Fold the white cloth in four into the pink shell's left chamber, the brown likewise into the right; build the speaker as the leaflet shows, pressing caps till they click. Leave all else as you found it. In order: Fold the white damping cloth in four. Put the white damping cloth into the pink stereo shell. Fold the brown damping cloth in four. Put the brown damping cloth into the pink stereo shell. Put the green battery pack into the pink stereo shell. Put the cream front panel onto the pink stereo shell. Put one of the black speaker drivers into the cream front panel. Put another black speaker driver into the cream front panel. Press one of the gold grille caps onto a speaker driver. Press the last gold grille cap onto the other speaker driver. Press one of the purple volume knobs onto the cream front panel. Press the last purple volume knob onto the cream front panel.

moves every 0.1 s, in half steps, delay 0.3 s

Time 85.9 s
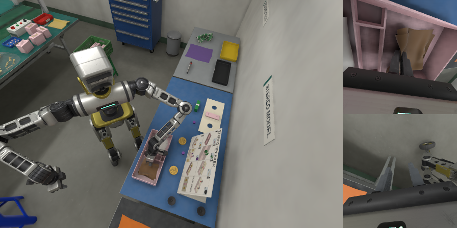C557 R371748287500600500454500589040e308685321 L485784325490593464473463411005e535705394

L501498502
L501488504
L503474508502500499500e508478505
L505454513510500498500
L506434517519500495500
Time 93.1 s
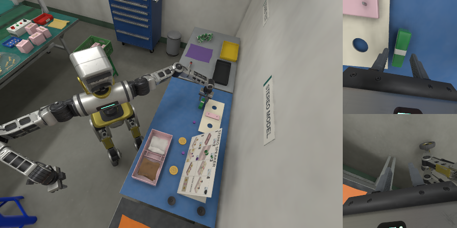C557 R371748287500600500454500589040e308685321 L589774463500600500409500542052e521693467

L500508500
hold
L500500500
L500500500500500500472
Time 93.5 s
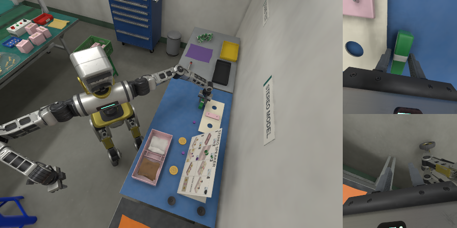C557 R371748287500600500454500589040e308685321 L589781463500600500409500542042e523695465

hold
hold
hold
hold
L500492500
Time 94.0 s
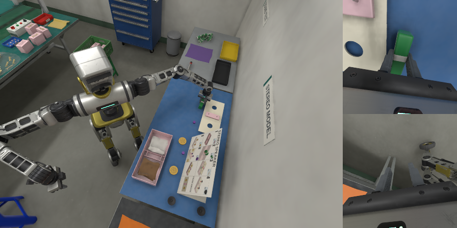C557 R371748287500600500454500589040e308685321 L589781463500600500409500542029e523695465

L500480500
L498460501
L500446500
L500460500
hold
